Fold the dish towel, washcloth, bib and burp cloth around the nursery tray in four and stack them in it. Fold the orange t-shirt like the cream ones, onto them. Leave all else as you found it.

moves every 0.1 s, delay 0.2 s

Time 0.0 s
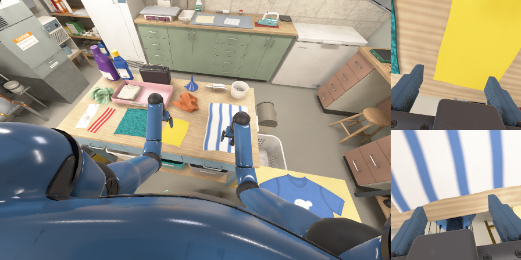C558 R554685338500600500598500479094e555649262 L448685369500600500598500479094e449646292

hold
B502498500
B508495500
B515490500
B521485500
R503502503 B526481500
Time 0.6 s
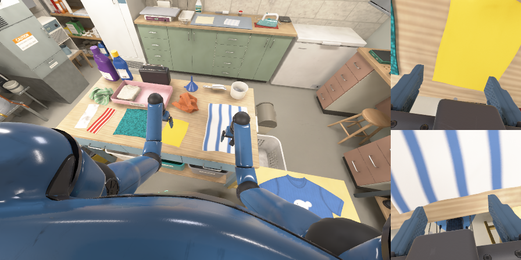C558 R555684339501600500598500479094e556649263 L448684370500600500598500479094e451646293

B528480500
B528480500
B526482500
B521485501
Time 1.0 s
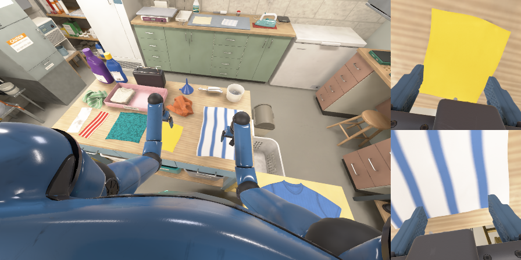C558 R554685338500600500598500479094e554649261 L447685369500600500598500479094e448646291

B515489501
B508494500
hold
hold
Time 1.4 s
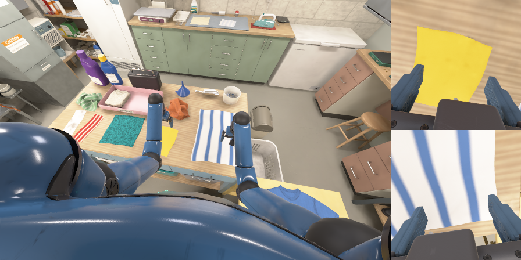C558 R554685338500600500598500479094e554649261 L448685369500600500598500479094e449646291

hold
hold
hold
hold
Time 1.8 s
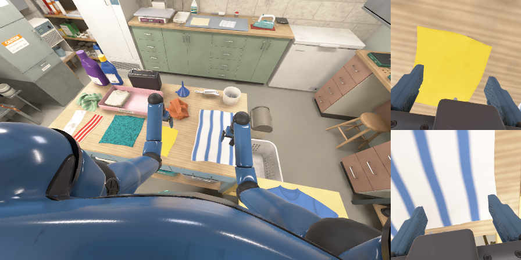C558 R554684339500600500598500479094e556649263 L448685369500600500598500479094e450646292

R503498508502500500500 L508498505502500500500
R505495514503500499495 L514495510503500499495
R507494518504500499500 L518493513504500499500
R508494521505500499492 L520494515505500499492
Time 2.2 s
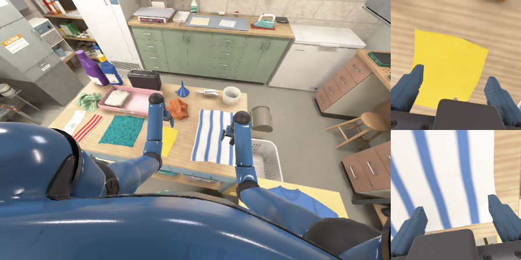C558 R555683343501600503598500479094e555649264 L452683372501600503598500479094e450646293

R509493525506500499500 L523493517506500499500
R510492527507500499497 L525492518506500498496
R511491528507500498500 L527491519507500498500
R511491529507500498496 L528490521508500499497
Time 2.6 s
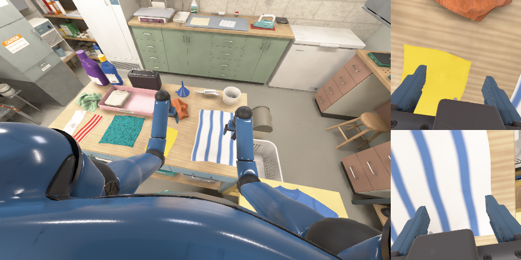C558 R560680354502599512598500479083e556646269 L462680380503599512598500479082e453644296

R511490531508500498500 L529490521507500499500
R512490532508500498496 L530491522507500498496
R513489533508500499500 L531490523508500498500
R513489533508500499496 L532490523508500498495
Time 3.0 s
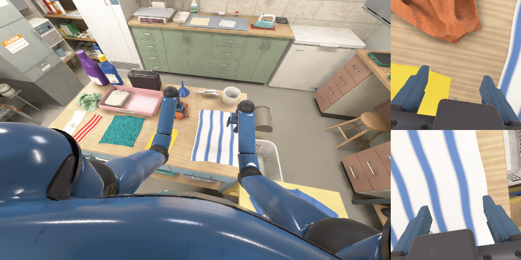C558 R564677366505597522598500479075e558642277 L474677389504598522598500479075e458641300

R512489533508500498500 L532489523508500498500
R512489533508500498496 L532489523508501498497
R512490532508500498500 L531489522508501498500
R512490531508501498496 L530489522508500498496
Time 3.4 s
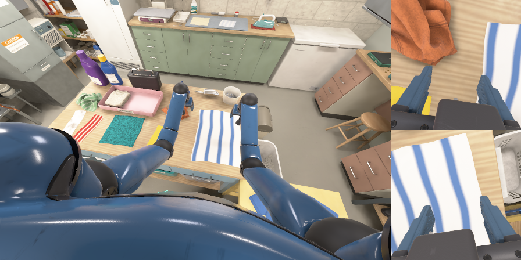C558 R570671383507594535598500479067e560637285 L490671400507594534598500479067e464637305

R511489530508501498500 L529490521508500498500
R511489530508500499497 L529490520508500498497
R510491528507500499500 L527490519507500498500
R510491526507500498497 L526491518507500499497
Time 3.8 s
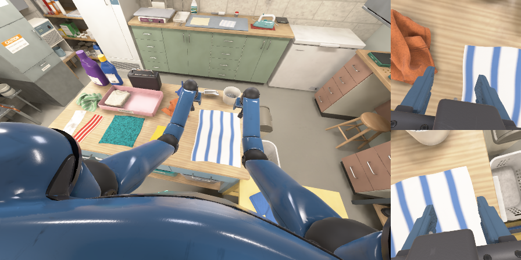C558 R575668395509589544598500479060e562631292 L502668409509589544598500479060e470632309

R510492524506500498500 L523492517506500499500
R508492522506500499500 L521492515505500498500
R507493519505500499500 L519492513505500499500
R506494515504500499500 L515494510504500499500
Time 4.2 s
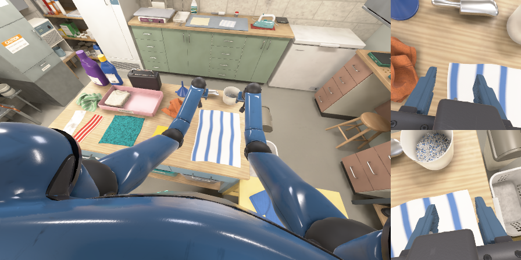C558 R579664407511585552598500479057e563625297 L512664417511585552598500479057e475627313

R503496509 L508496506
R500498502501500500497 L503499501501500500497
R499499499501500500497 L500499499501500500497
hold
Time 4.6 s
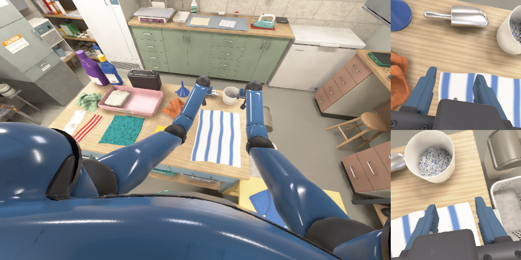C558 R581663411512583555598500479057e564622300 L517663420511583555598500479057e478624315

hold
hold
hold
hold
R500501500 L500501500
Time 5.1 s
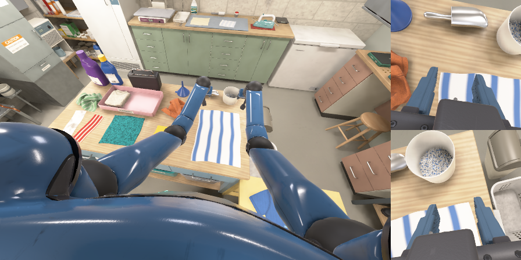C558 R581663411512582555598500479054e564623299 L517663420512583555598500479054e478625315

R500506500e500505501 L500506500e500506500
R500513500e500514501 L500513500e500515500
R500520500e500520501 L500520500e500521500
R500524500e500521500 L500525500e500522500
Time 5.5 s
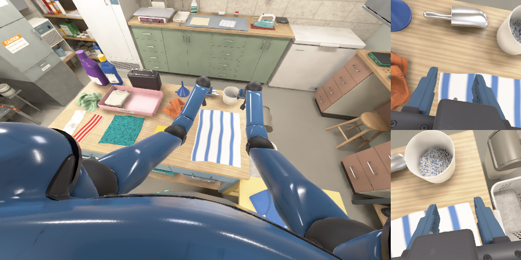C558 R581663411512582555598500479054e564624300 L517663420512583555598500479054e478626315

R500524500e500520500 L500525500e500520500
R500521500e500519500 L500521500e500519500
R500518499e500519501 L500518499e500519500
R500518499e500519500 L500517499e500519500
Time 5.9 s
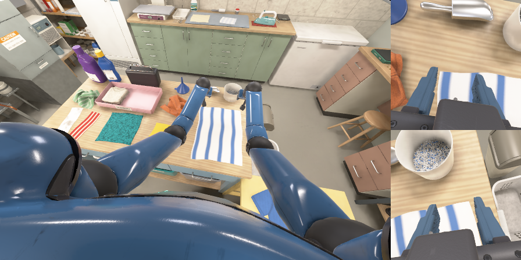C558 R581665411512582555598500479054e564622299 L517665420512583555598500479054e477625314

R500518499e500519501 L500517499e500519500
R500518500e500519501 L500519500e500519500
R500518500e500519501 L500519500e500520500
R499519500e500519501 L500519500e500520500
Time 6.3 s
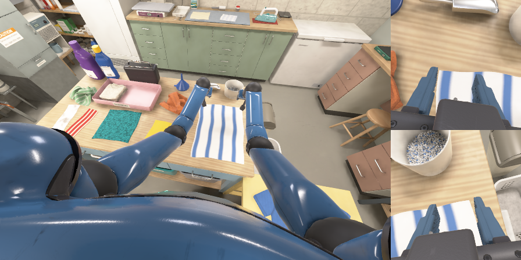C558 R581664411512582555598500479054e564624299 L517664420512583555598500479054e478626315

R499517500e500519501 L500517500e500519500
R500512499e500518501 L500512499e500518501
Re500510501 Le500510501
L500500500
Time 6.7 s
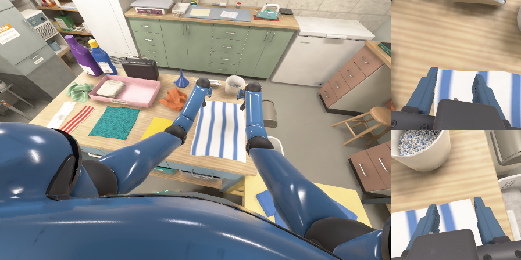C558 R580664411512582555598500479054e564623299 L517664420512583555598500479054e478626315

hold
hold
hold
R499505502 L500504501
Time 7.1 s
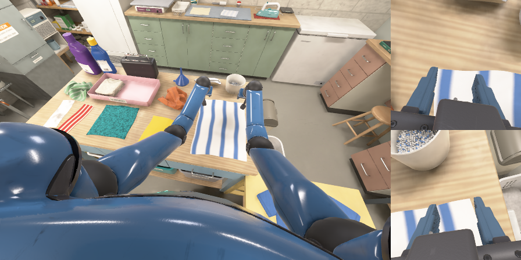C558 R581663411512582555598500479054e564622299 L517663420512583555598500479054e478624315

R498510503 L501509503
R497511504 L502512504
R497512504 L502512504500500500497
R497513504 L502513504
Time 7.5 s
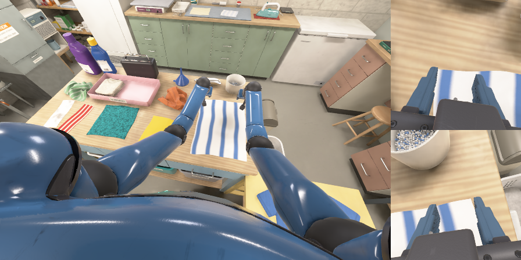C558 R580666412512582555598500479054e564621300 L517666421512583555598500479054e478623316

R497513504500500500497 L502513504
R497512504 L501512503
R498511503 L501511502500501500496
R499510501 L501510502
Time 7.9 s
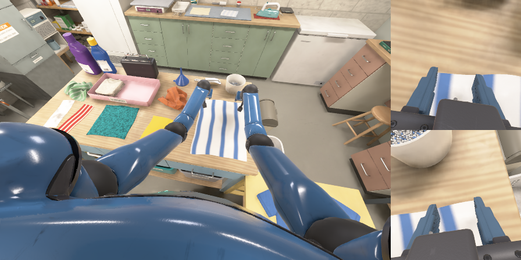C558 R579671414512582555598500479054e563619302 L518671423512583555598500479051e479621317

R500508500500499500500 L500508501
R500506500 L500506500
R500505500 L500505499
R500504500 L500504500
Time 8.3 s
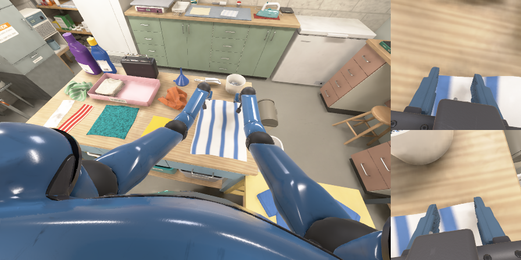C558 R578676415512583555598500480051e563618303 L518676423512583555598500478050e479620318

R500504499 L500503500
R500503499500500500497 L500502500
R500503499499500500509
R500503500 L500503500
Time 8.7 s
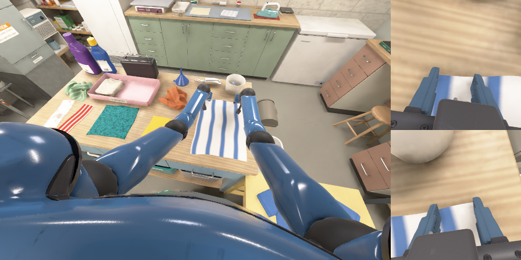C558 R578677415512582556598500480048e563618304 L518677424512583555598500478050e479620319

hold
hold
hold
hold
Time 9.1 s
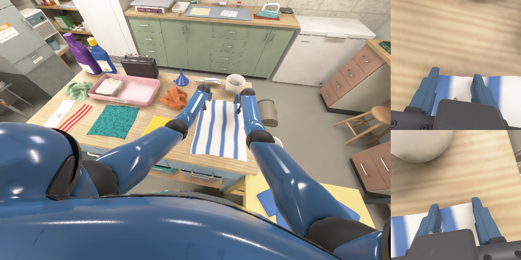C558 R578677415512583555598500480050e563617304 L518677424512582555598500478050e479620319

hold
R499503500500500500492 L501503499500500500492
R498503500500500500490 L502503499500500500490
R497503500500500500490 L503503499499500500490
R497503500499500500490 L503503499
R498503501499500500490 L502502499500499500490
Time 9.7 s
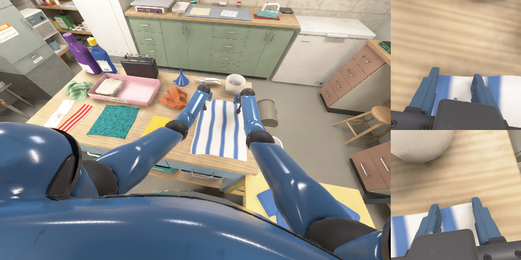C558 R578677415512582556598500480040e563617304 L519677424512582555598500478040e480620319

R497503501500500500490 L503502499500500500490
R497503500 L503502500499500500490
R497502500499500500490 L503502500499500500490
R497502500499500500490 L503502499500500500490
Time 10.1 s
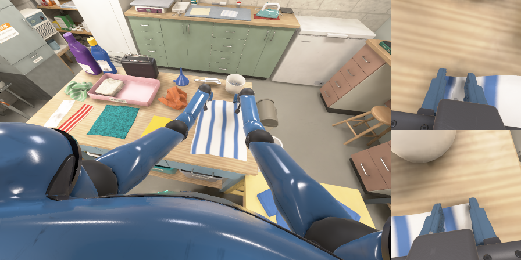C558 R577677416512582556598500480031e562617304 L520677423512582556598500479024e480619319

R497502500499500500490 L503502499500500500490
R497502500500500500490 L503502499499500500495
R497502501500500500492 L503502499499500500495
R498502500500500500495 L503502499
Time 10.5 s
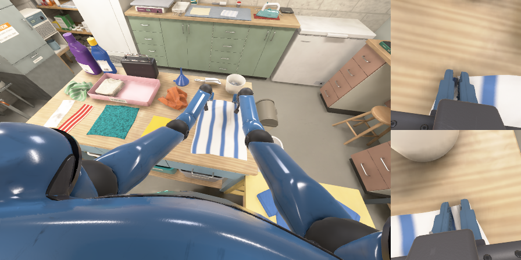C558 R575677416512583555598500479011e562617305 L521677423512582555598500479007e481619319

hold
R499502500
L500502500
hold
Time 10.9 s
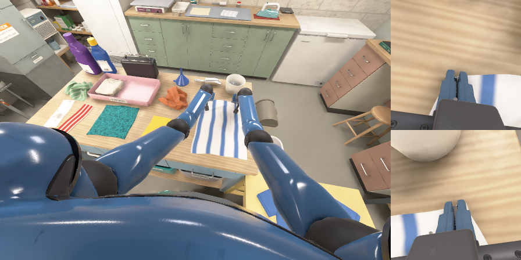C558 R575677416512582556598500479007e561617304 L522677423512583555598500479007e481618319

hold
R500497500 L500496500
R499491499 L500490499
R499486499 L500486499
R499484497 L499485497
R500483496 L499484496
